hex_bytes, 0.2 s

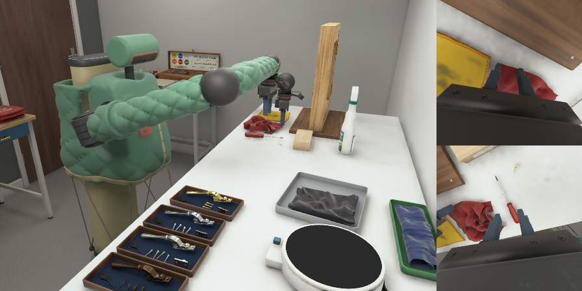R 222 426 1414, 0 100 0, -45 0 -90, 35. L 335 539 1610, 0 100 0, -17 0 -99, 35. Base. Camera 558, 0 39 92, 100 0 0

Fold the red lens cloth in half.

800800800800800800AE17FC805828800800800AF4800800800
